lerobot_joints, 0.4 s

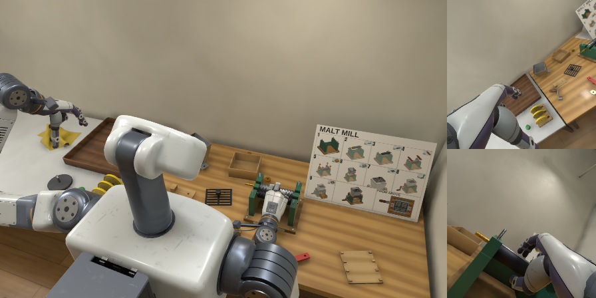R joints -1 11 -26 104 -67 -26 75, 584 -114 833, 82 3 -58, 58 3 82, 46, tips 15 16 124, 24 77 125, 7 77 125, -10 41 65, -22 40 58. L joints -55 74 109 124 100 -104 19, 298 458 1182, 0 0 -100, -100 0 0, 96, tips 15 12 123, 23 -106 124, 6 -106 125, -10 -40 66, -21 -39 60. Torso joints 670. Base. Camera -289 -301 1780, 71 31 -63, 38 -92 -3
{"right_j1.pos": -1.2, "right_j2.pos": 11.4, "right_j3.pos": -25.7, "right_j4.pos": 104.4, "right_j5.pos": -67.3, "right_j6.pos": -26.1, "right_j7.pos": 74.6, "right_grip.pos": 48, "right_thumb_x.pos": 15.1, "right_thumb_y.pos": 16.1, "right_thumb_z.pos": 124.1, "right_index_x.pos": 23.6, "right_index_y.pos": 77.3, "right_index_z.pos": 125.3, "right_middle_x.pos": 6.6, "right_middle_y.pos": 77.1, "right_middle_z.pos": 125.3, "right_ring_x.pos": -9.7, "right_ring_y.pos": 40.9, "right_ring_z.pos": 64.8, "right_little_x.pos": -21.7, "right_little_y.pos": 39.7, "right_little_z.pos": 57.9, "left_j1.pos": -54.8, "left_j2.pos": 74.1, "left_j3.pos": 109.2, "left_j4.pos": 123.9, "left_j5.pos": 100.4, "left_j6.pos": -104.2, "left_j7.pos": 19.4, "left_grip.pos": 100, "left_thumb_x.pos": 15.1, "left_thumb_y.pos": 12.3, "left_thumb_z.pos": 123.0, "left_index_x.pos": 23.2, "left_index_y.pos": -105.6, "left_index_z.pos": 124.3, "left_middle_x.pos": 5.9, "left_middle_y.pos": -106.2, "left_middle_z.pos": 125.3, "left_ring_x.pos": -10.1, "left_ring_y.pos": -40.2, "left_ring_z.pos": 66.4, "left_little_x.pos": -21.4, "left_little_y.pos": -39.3, "left_little_z.pos": 59.9, "t1.pos": 669.6, "forward.pos": 0.0, "left.pos": 0.0, "turn_left.pos": 0.0}

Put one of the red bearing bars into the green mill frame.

{"right_j1.pos": -4.4, "right_j2.pos": 16.6, "right_j3.pos": -27.7, "right_j4.pos": 114.4, "right_j5.pos": -56.6, "right_j6.pos": -31.2, "right_j7.pos": 65.6, "right_grip.pos": 48, "right_thumb_x.pos": 14.9, "right_thumb_y.pos": 15.9, "right_thumb_z.pos": 124.0, "right_index_x.pos": 23.6, "right_index_y.pos": 77.4, "right_index_z.pos": 125.3, "right_middle_x.pos": 6.6, "right_middle_y.pos": 77.2, "right_middle_z.pos": 125.2, "right_ring_x.pos": -9.7, "right_ring_y.pos": 39.9, "right_ring_z.pos": 65.8, "right_little_x.pos": -20.7, "right_little_y.pos": 39.7, "right_little_z.pos": 59.1, "left_j1.pos": -54.8, "left_j2.pos": 74.2, "left_j3.pos": 109.2, "left_j4.pos": 124.0, "left_j5.pos": 100.4, "left_j6.pos": -104.2, "left_j7.pos": 19.5, "left_grip.pos": 100, "left_thumb_x.pos": 15.0, "left_thumb_y.pos": 12.0, "left_thumb_z.pos": 123.1, "left_index_x.pos": 22.6, "left_index_y.pos": -105.7, "left_index_z.pos": 124.2, "left_middle_x.pos": 5.5, "left_middle_y.pos": -106.2, "left_middle_z.pos": 125.3, "left_ring_x.pos": -10.2, "left_ring_y.pos": -40.4, "left_ring_z.pos": 66.4, "left_little_x.pos": -21.2, "left_little_y.pos": -38.8, "left_little_z.pos": 60.1, "t1.pos": 669.6, "forward.pos": 0.0, "left.pos": 0.1, "turn_left.pos": 0.0}
